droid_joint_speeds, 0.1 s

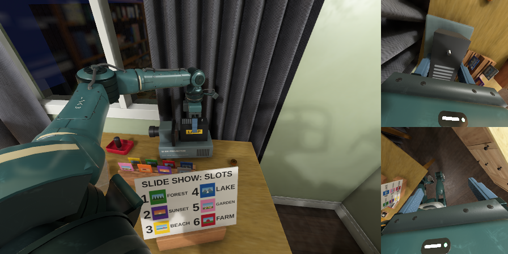R joints 159 49 -124 100 -46 105 -136, 353 -264 415, 0 0 -100, 0 -100 0, 110. L joints 106 58 -111 80 99 -85 -27, 513 400 145, 1 0 -100, -73 -69 0, 58. Torso joints 338. Base. Head 41 34. Camera 96 58 504, 62 54 -56, 66 -75 0

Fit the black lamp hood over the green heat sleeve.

[0.00, 0.00, 0.00, 0.00, 0.00, 0.00, 0.00, 0.00, 0.02, -0.03, 0.00, -0.01, -0.01, -0.05, 0.02, 0.33, -0.001, 0.000, 0.000, 0.00, 0.00, 0.00]
